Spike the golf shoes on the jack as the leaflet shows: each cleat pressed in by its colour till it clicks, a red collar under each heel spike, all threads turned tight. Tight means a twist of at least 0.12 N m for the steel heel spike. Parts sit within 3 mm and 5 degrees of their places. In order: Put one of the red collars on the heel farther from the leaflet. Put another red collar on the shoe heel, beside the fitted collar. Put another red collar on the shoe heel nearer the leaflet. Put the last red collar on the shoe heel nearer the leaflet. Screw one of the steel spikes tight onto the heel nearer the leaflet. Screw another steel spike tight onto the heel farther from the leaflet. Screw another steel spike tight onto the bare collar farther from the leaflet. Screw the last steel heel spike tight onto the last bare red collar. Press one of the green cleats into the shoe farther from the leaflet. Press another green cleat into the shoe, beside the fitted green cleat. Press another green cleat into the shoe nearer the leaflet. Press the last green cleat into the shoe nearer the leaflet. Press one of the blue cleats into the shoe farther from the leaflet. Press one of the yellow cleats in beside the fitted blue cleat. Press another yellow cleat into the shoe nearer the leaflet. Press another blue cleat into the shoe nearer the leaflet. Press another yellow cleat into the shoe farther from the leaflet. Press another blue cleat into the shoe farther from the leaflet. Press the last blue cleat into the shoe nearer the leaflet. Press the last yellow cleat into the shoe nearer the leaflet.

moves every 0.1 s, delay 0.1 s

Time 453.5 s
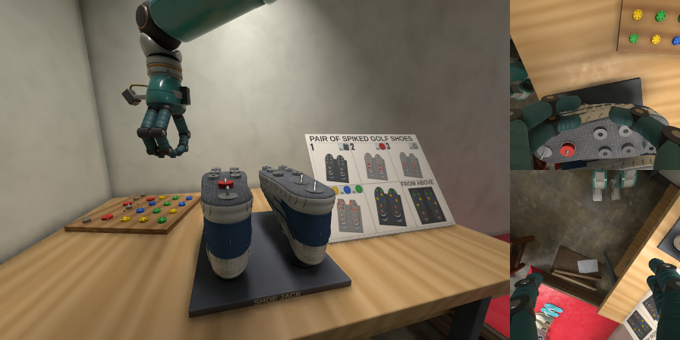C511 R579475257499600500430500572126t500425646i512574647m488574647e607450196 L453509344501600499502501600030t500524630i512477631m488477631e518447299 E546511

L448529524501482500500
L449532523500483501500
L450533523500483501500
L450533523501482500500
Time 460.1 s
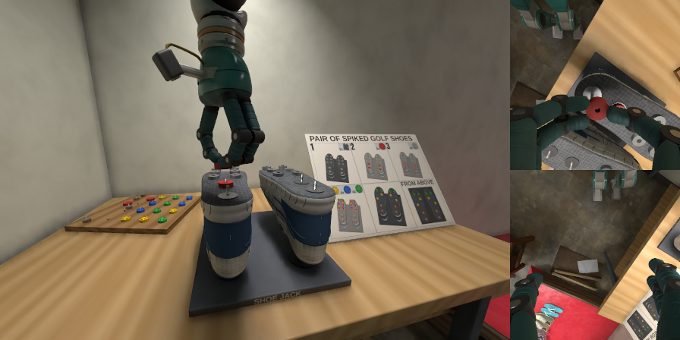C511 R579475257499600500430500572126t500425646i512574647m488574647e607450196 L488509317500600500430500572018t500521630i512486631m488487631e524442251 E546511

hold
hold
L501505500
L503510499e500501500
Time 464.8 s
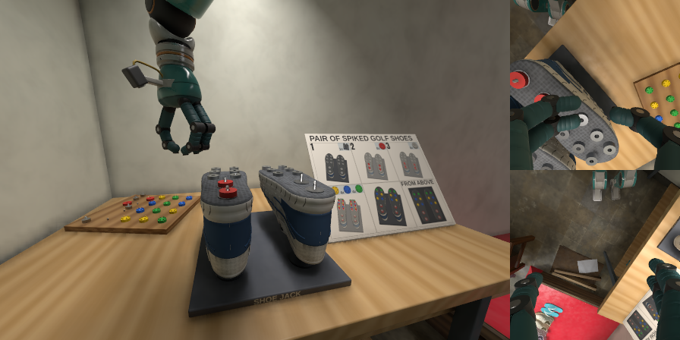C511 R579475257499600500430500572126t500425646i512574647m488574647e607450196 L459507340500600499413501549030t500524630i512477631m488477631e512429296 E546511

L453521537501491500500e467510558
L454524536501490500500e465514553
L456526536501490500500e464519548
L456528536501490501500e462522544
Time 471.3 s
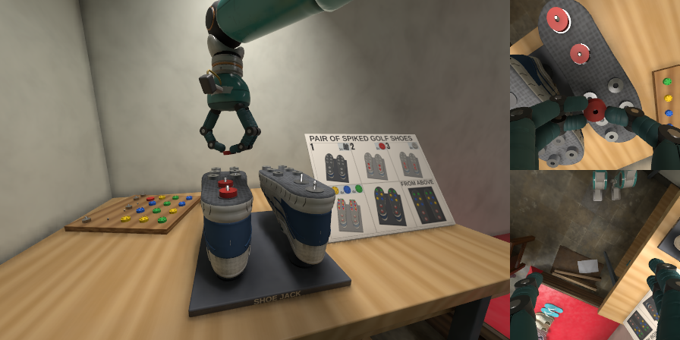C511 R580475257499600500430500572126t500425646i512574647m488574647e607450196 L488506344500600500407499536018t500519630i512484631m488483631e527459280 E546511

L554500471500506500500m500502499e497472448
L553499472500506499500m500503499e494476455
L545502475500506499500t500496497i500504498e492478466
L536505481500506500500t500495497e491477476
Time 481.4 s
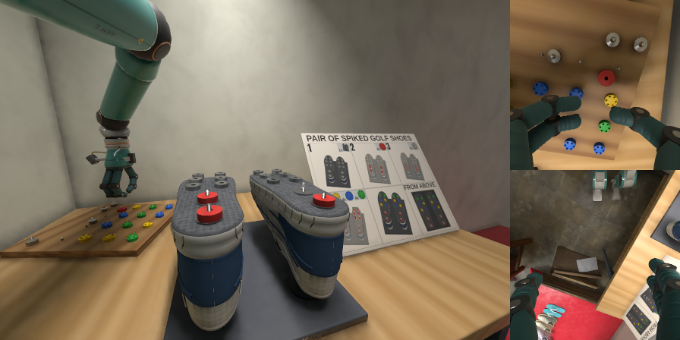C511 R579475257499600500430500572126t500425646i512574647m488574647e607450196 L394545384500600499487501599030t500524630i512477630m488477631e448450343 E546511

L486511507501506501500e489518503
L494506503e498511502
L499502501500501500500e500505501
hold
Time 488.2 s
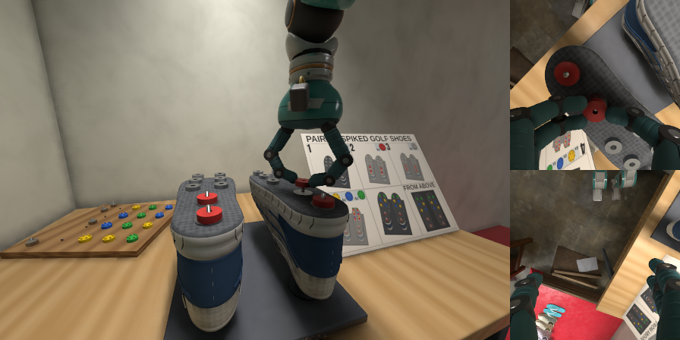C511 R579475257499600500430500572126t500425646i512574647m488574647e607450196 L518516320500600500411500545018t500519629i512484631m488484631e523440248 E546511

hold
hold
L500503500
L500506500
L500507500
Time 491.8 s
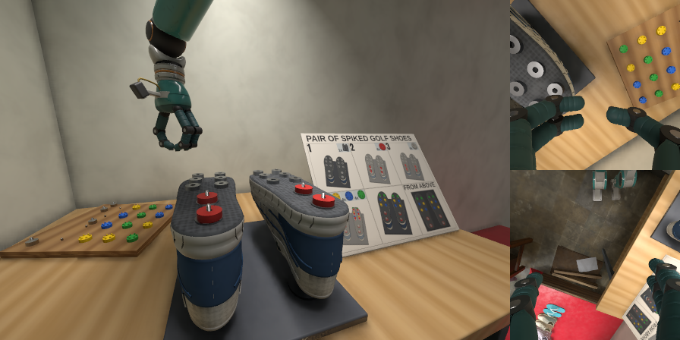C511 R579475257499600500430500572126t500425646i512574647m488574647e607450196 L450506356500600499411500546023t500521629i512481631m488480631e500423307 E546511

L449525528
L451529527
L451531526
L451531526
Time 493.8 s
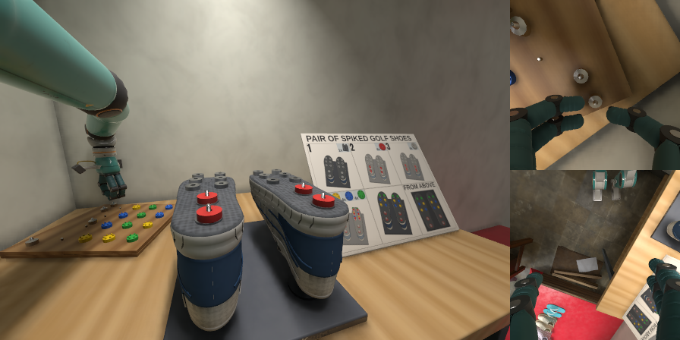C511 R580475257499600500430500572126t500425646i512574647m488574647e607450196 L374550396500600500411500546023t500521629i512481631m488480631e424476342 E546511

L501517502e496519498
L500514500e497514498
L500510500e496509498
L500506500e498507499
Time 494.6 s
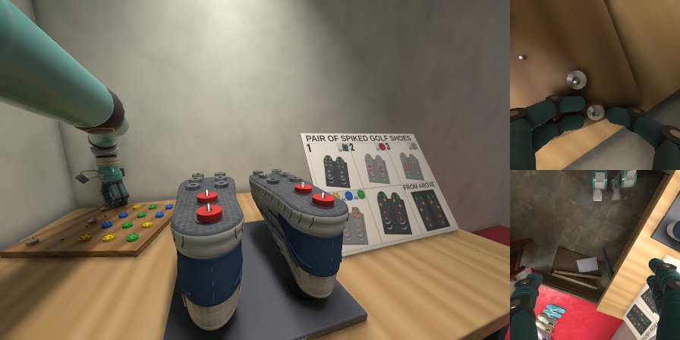C511 R580475257499600500430500572126t500425646i512574647m488574647e607450196 L374557396500600500411500546023t500521629i512481630m488481630e422485341 E546511

Li500505500m500505500
hold
Lt500497501i500504501m500504501
Li500504501m500504501
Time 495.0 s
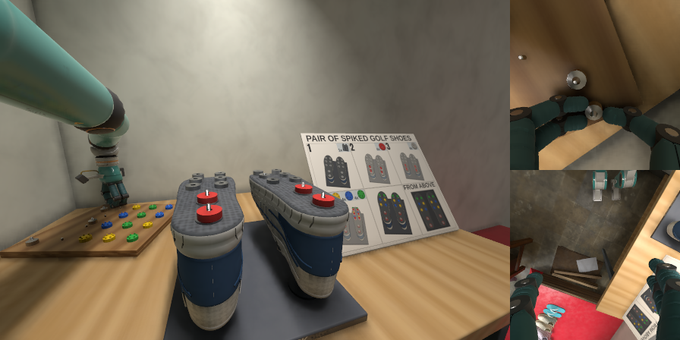C511 R580475257499600500430500572126t500425646i512574647m488574647e607450196 L374557397500600500411500546014t500517629i512485630m488485630e422485341 E546511

Lt500502500i500499500m500504500
Lt500503500i500499500m500505500
Lm500505500
hold
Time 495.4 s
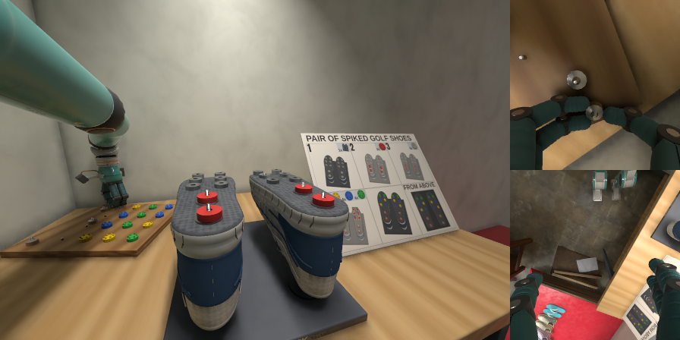C511 R580475257499600500430500572126t500425646i512574647m488574647e607450196 L374557396500600500411500546013t500517629i512486630m488489630e422485341 E546511

Lm500502501
Lt500497500i500501500m500500499
Lt500495499i500503499m500501499
L500501500
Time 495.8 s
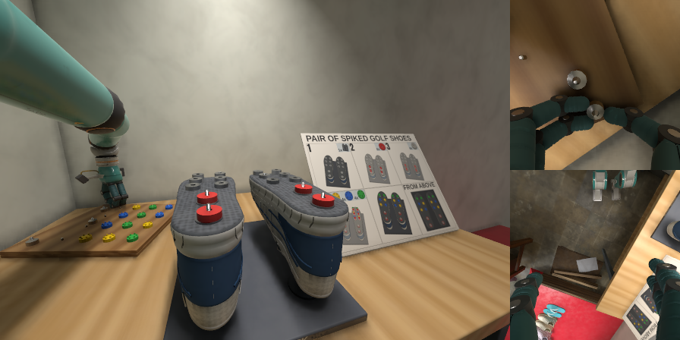C511 R580475257499600500430500572126t500425646i512574647m488574647e607450196 L374557397500600500411500546012t500517629i512486630m488492630e422485341 E546511

L500497500t500496499m500502499
L500492500499499500500i500504499
L502485499500496500500m500503499e509494504
L506481497500492500500t500497499e519493506
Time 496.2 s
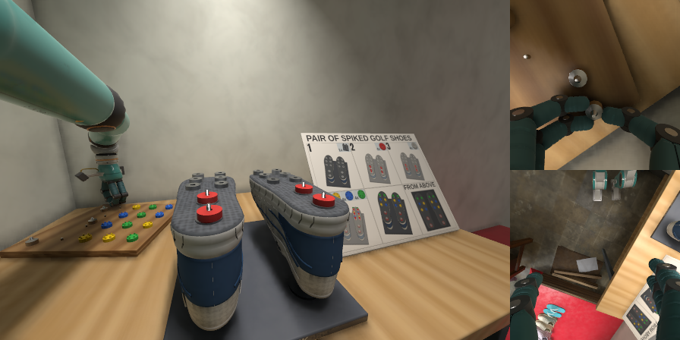C511 R579475257499600500430500572126t500425646i512574647m488574647e607450196 L374555396500600500411500545009t500515629i512486630m488492630e422484341 E546511

L515479492500488500500e534490510
L525477487500485500500e548485511
L537474482500484500500
L544470478499484500500
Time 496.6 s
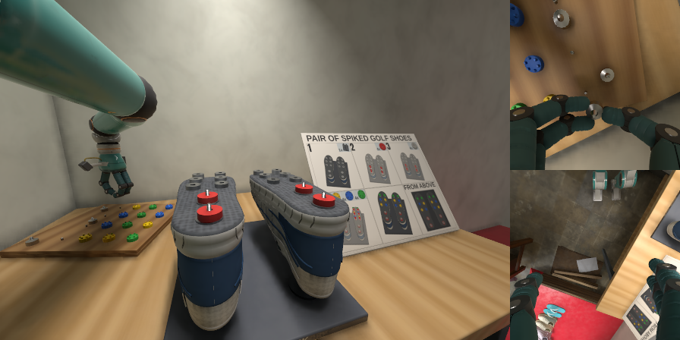C511 R580475257499600500430500572126t500425646i512574647m488574647e607450196 L383546392500600501404500527009t500515629i512486631m488493630e437479344 E546511

L547469475499484500500
L548469474499484500500
L549469475499484500500
L549469474499484500500e553473482
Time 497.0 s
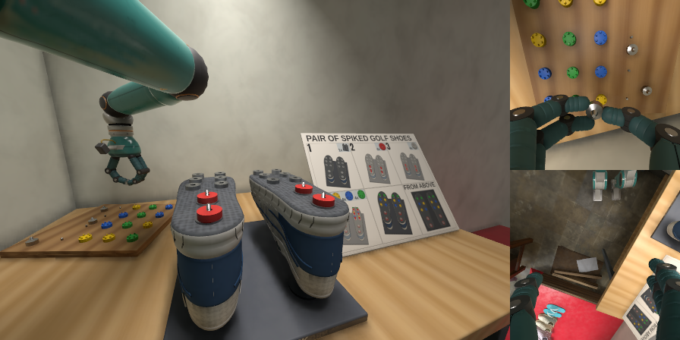C511 R579475257499600500430500572126t500425646i512574647m488574647e607450196 L403532381500600501400500503009t500515629i512486631m488493630e465468344 E546511

L549469474498484500500e550474478
L548468474498483500500
L548470474498483500500t500496498i500505497m500501500
L549470474499484500500
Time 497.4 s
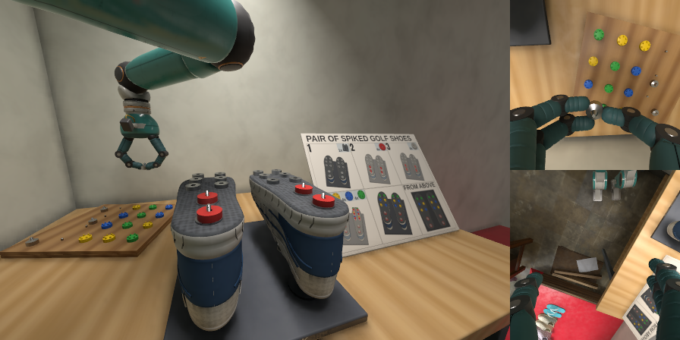C511 R580475257499600500430500572126t500425646i512574647m488574647e607450196 L424518370500600501402500478009t500515629i512486631m488493630e487458334 E546511

L550473473499484500500
L552477472498484500500
L553485472498484500500
L555492471499483500500
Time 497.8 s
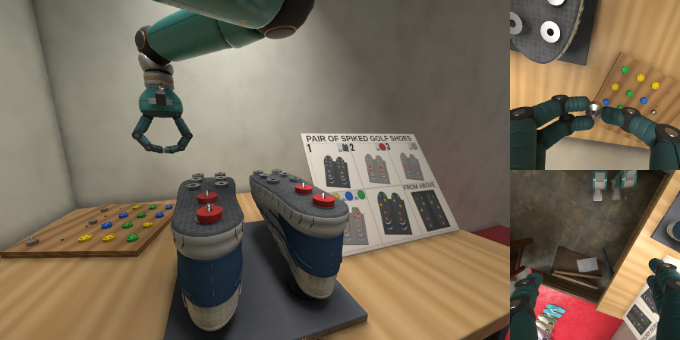C511 R579475257499600500430500572126t500425646i512574647m488574647e607450196 L447507358500600501411500455009t500515629i512486630m488492630e507453318 E546511

L556498470499483500500e535507448
L556500470499484500500e530509446
L555500470499484499500e524512445
L555499470499484499500e519511443
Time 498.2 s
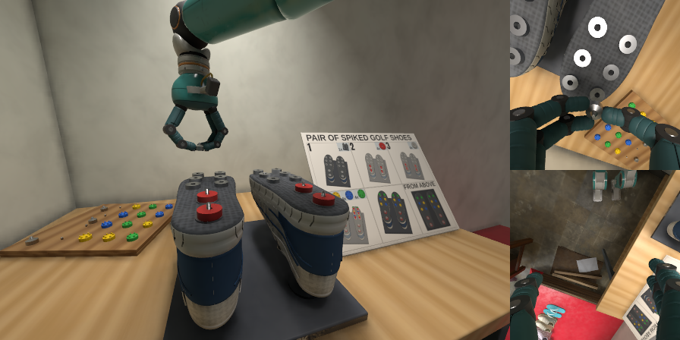C511 R580475257499600500430500572126t500425646i512574647m488574647e607450196 L471505346499600501425500434009t500515629i512486630m488492630e522456295 E546511

L555501471499484500500e513498440
L555502471499484500500e506485440
L551499473500485499500e500478445
L545499476500486500500e493469454
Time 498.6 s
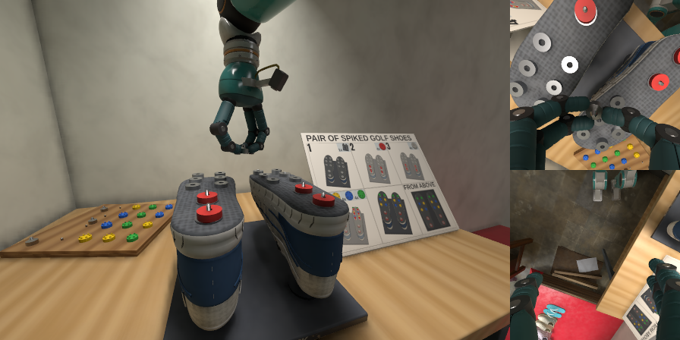C511 R579475257499600500430500572126t500425646i512574647m488574647e607450196 L496505333500600500442500418009t500515629i512486630m488492630e528456268 E546511

L541501478500486500500e488462461
L538500480500485499500e486463469
L532504483500485500500e489476478
L523506489500487500500e493486487
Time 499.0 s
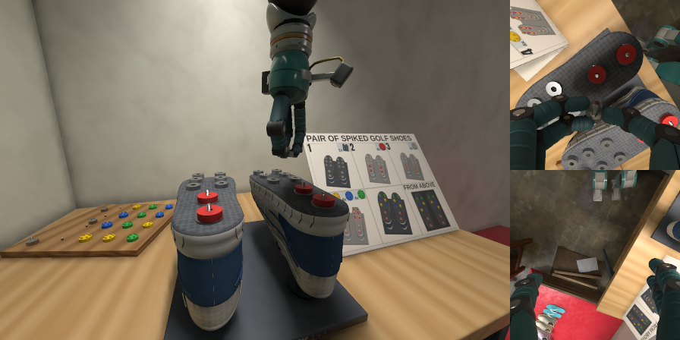C511 R580475257499600500430500572126t500425646i512574647m488574647e607450196 L515506323499600500464500407009t500515629i512486630m488492630e523440248 E546511

L514507493500491499500e497494494
L506503497500495499500e498497498
hold
hold
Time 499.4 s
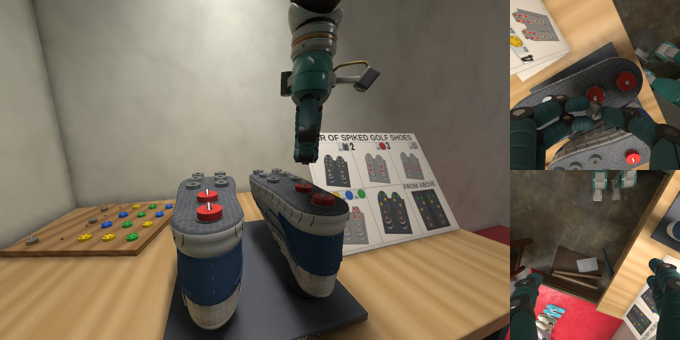C511 R580475257499600500430500572126t500425646i512574647m488574647e607450196 L518508321500600500472500404009t500515629i512486630m488492630e522438246 E546511

hold
L500509501
L499516501
L499516501e502504505
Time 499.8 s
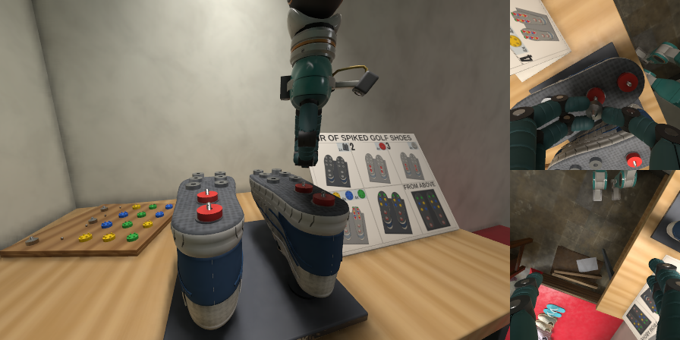C511 R580475257499600500430500572126t500425646i512574647m488574647e607450196 L518510321500600500472500404009t500515629i512486630m488492630e522438247 E546511

L500511500e500499503
L500507500e500499501
L500505500e501503501
L500505500e501503502
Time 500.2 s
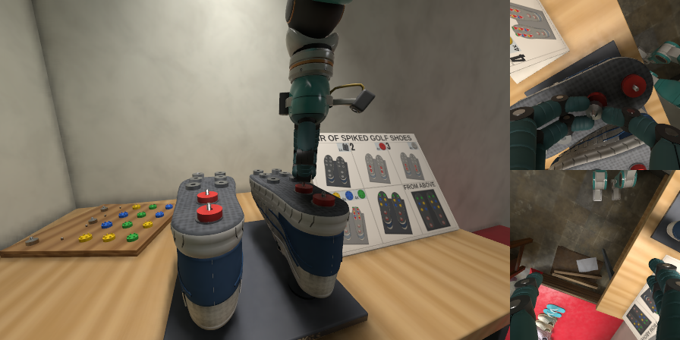C511 R580475257499600500430500572126t500425646i512574647m488574647e607450196 L518515321500600500472500404009t500515629i512486630m488492630e523439248 E546511

L500504500
L500503499
hold
L500501500
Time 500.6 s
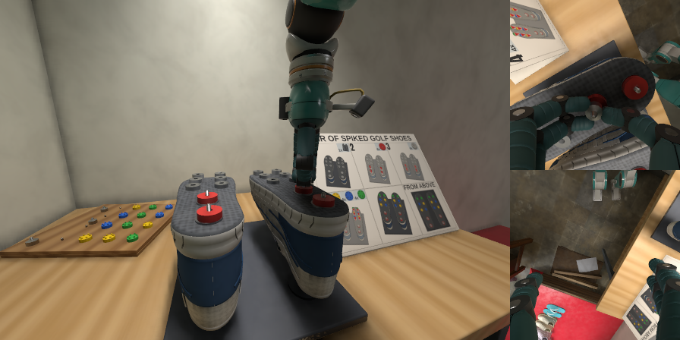C511 R579475257499600500430500572126t500425646i512574647m488574647e607450196 L518516321500600500472500404008t500515628i512487630m488492630e523440248 E546511

hold
L500501500500502500500t500497499i500505498m500502499
L500501500500512500500t500495498i500507497m500504498
L500501500500524500500
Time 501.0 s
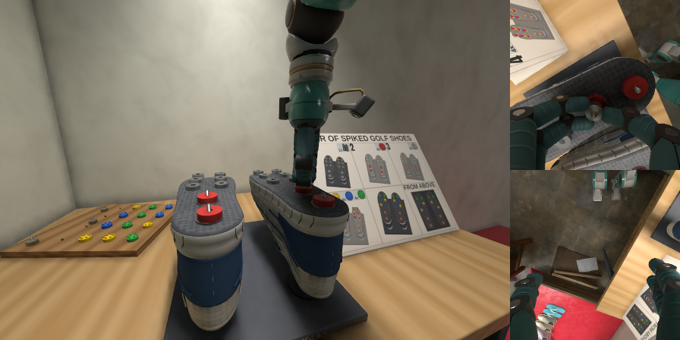C511 R579475257499600500430500572126t500425646i512574647m488574647e607450196 L518516321500600500465500406008t500515628i512487630m488493630e523440248 E546511

L500501500499538500500m500503499e498492503
L500501500499550500500
L500501500500555500500e497490503
L500501500500556500500
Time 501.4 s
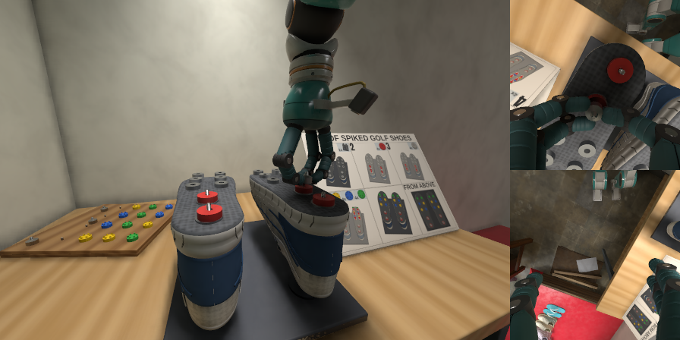C511 R580475257499600500430500572126t500425646i512574647m488574647e607450196 L518516321500600500420500441007t500515628i512487630m488493629e522438249 E546511

L500501500500556500500
L500501500500555500500e500499501
L500501500499555500500
L500501500500555500500e500500500
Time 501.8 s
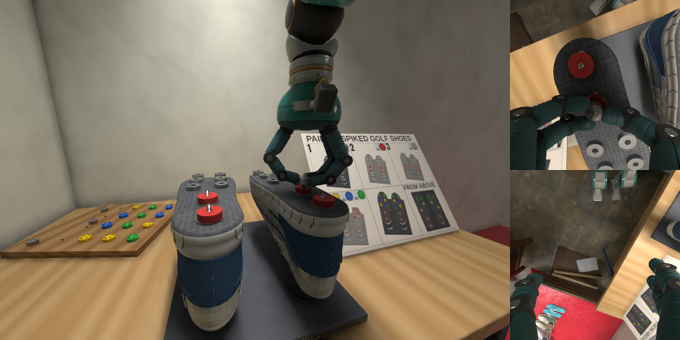C511 R579475257499600500430500572126t500425646i512574647m488574647e607450196 L518517321500600500405500530007t500515628i512487630m488493630e521435250 E546511

L500501500500556500500e501503499
L500501500500556500500
L500501500500555500500e500500500
L499500500500555500500e501503499
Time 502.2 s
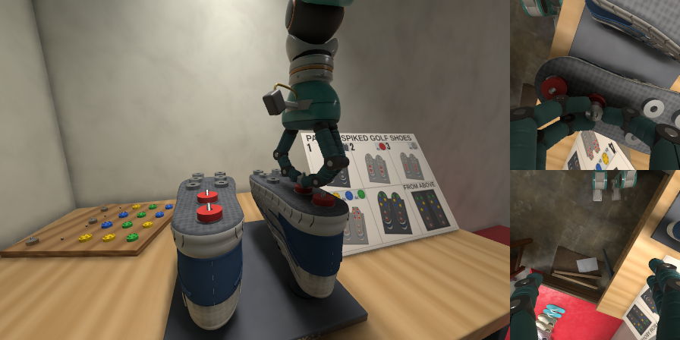C511 R580475257499600500430500572126t500425646i512574647m488574647e607450196 L518516321501600500450500586007t500515628i512487630m488493630e521434250 E546511

L499501500500556501500
L499500500500556500500e501502500
L499500500500555500500
L499500500500555500500e500500500
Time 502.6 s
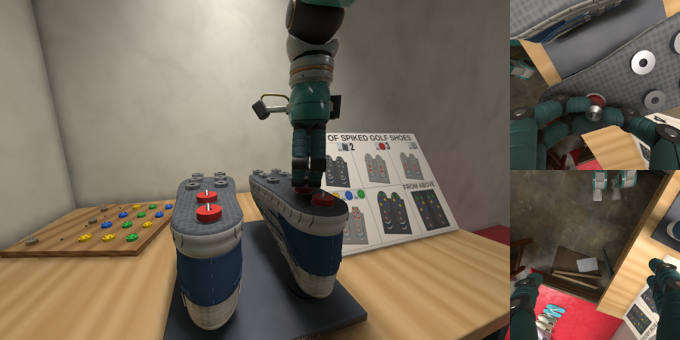C511 R579475257499600500430500572126t500425646i512574647m488574647e607450196 L518517321500600500531500595007t500515629i512487630m488493630e521435249 E546511

L499500501500555500500
L499500501500555500500e500500501
L499499502500555500500e501502500
L499499502500556500500e500500501
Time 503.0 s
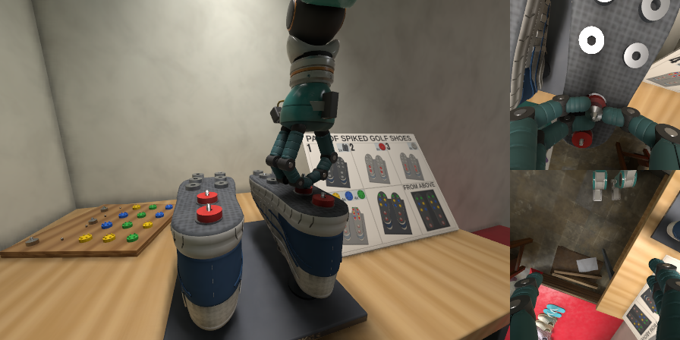C511 R580475257499600500430500572126t500425646i512574647m488574647e607450196 L518517320500600500595500532007t500515629i512488630m488493630e522436249 E546511

L499499502500556500500e500499501
L500500502500555499500e500500501
L500500503500555499500e500499502
L500500503500555500500e500499502
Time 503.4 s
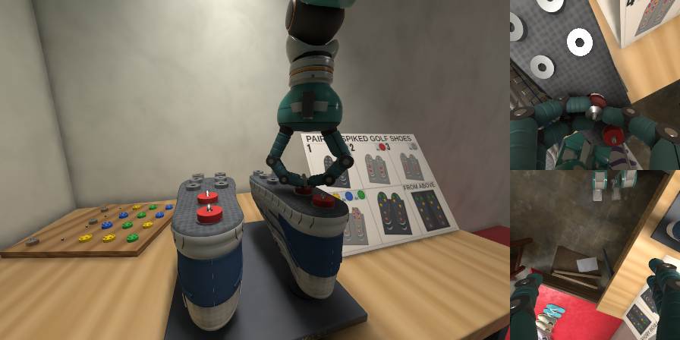C511 R580475257499600500430500572126t500425646i512574647m488574647e607450196 L518517320500600500587500451007t500515629i512488629m488493630e522435249 E546511

L501498503500555500500e500499500
L501499503500552500500e501501501
L502499503500533499500
hold
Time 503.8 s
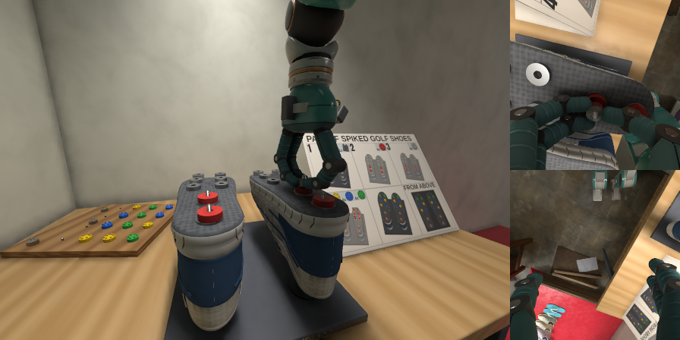C511 R579475257499600500430500572126t500425646i512574647m488574647e607450196 L518517320500600500538500407007t500515629i512488629m488493630e522436249 E546511

hold
hold
L502497502t500497498i500502499m500502499
L502497502500498500500t500499500i500501500m500501500
L502497502500493500500t500501500i500499500m500498500
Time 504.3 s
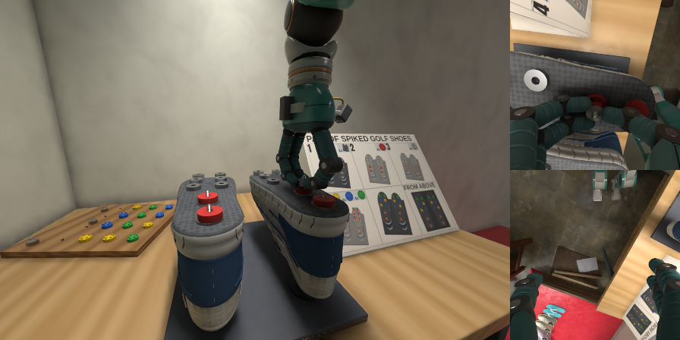C511 R579475257499600500430500572126t500425646i512574647m488574647e607450196 L518517320500600500535500406009t500516629i512488630m488493631e522436249 E546511

L502497502500485500500t500503500i500497500m500497500
L502498502501467500500t500504499i500496499m500496499
L502499501501449500500i500496499m500497499
L501499500500442500500t500503500i500498500m500497499
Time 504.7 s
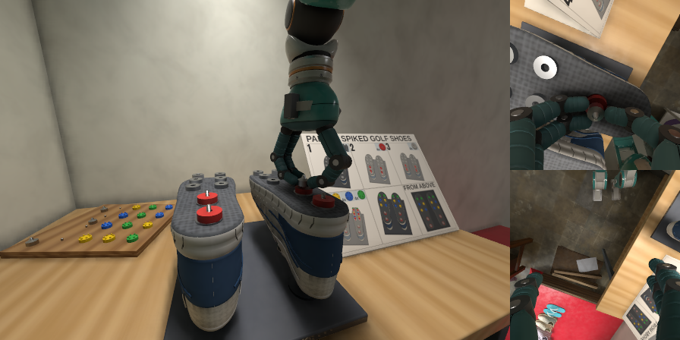C511 R579475257499600500430500572126t500425646i512574647m488574647e607450196 L518517321500600500565500424015t500519629i512485630m488489631e522437249 E546511

L500499500500441500500t500499500m500499498e502506499
L500500500500441500500t500499500e501503499
L500500500501441500500e500501499
L500500500501441500500e500501498
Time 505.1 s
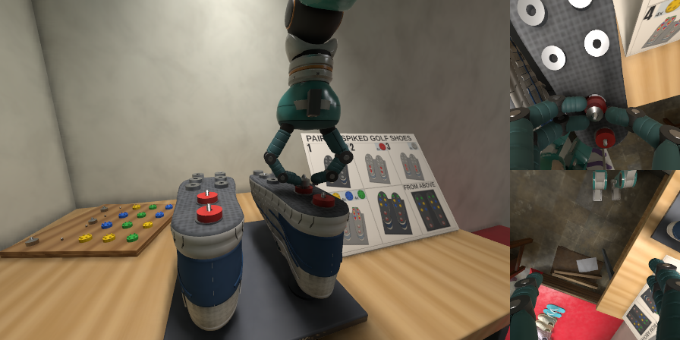C511 R579475257499600500430500572126t500425646i512574647m488574647e607450196 L518516321500600500600500503018t500520629i512483630m488487630e523440248 E546511

L500501500500441500500m500501500e500500502
L501499501500441500500e500499500
L500500500500441500500m500501501e500500500
L500501500500441500500e500500501
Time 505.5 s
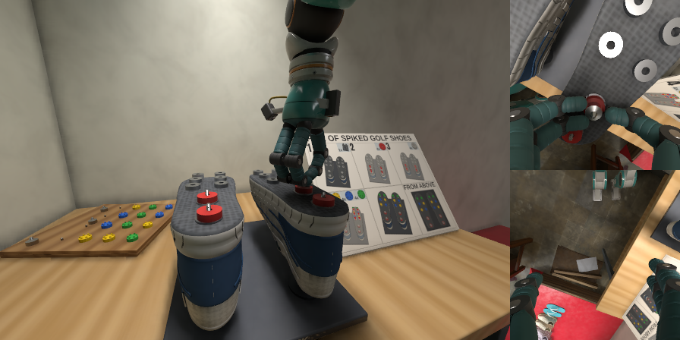C511 R580475257499600500430500572126t500425646i512574647m488574647e607449196 L518516321500600500560500580017t500520629i512483630m488487630e523440248 E546511

L500499500500441500500e500500499
L500500500500441500500e500500501
L500501500500441501500e500500502
L500499500500441500500e500500500
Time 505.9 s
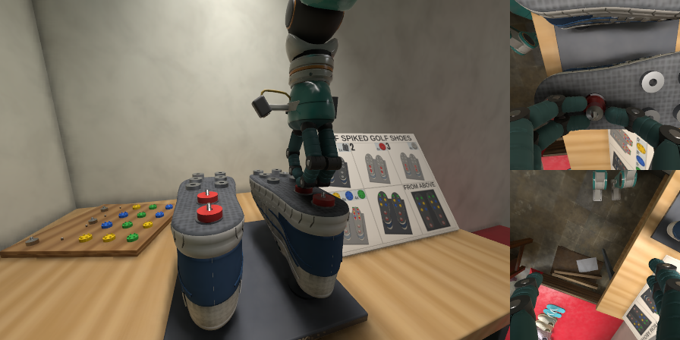C511 R580475257499600500430500572126t500425646i512574647m488574647e607450196 L518516321500600500476500597017t500520629i512483630m488487630e523440248 E546511

L500500500500441500500m500498500e500499499
L500501500500441500500m500495500e500500502
L501498501501441500500t500499500e499498500
L500500500500441500500i500499501
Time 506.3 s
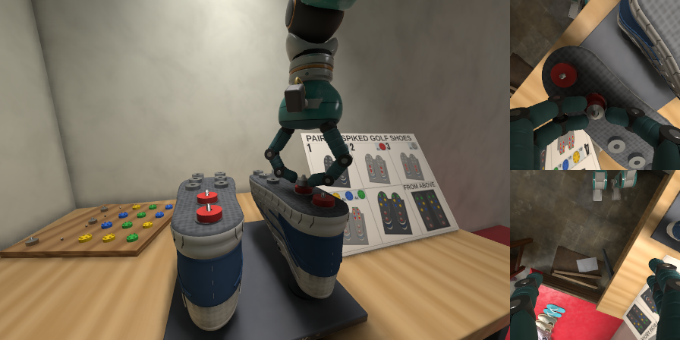C511 R579475257499600500430500572126t500425646i512574647m488574647e607450196 L518516321500600500409500542018t500520629i512483630m488485630e523440248 E546511

L500501500500441500500
L500501500500441500500
L500500500500441500500
L500500499500441500500
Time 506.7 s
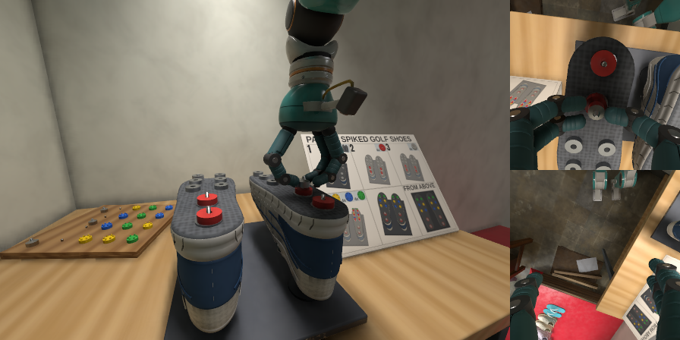C511 R579476257499600500430500572126t500425646i512574647m488574647e607450196 L518517321500600500410500456019t500519629i512483631m488483631e523442248 E546511

L500500500500441500500
L500500500500441500500
L500500500500445500500
L500500500501465500500
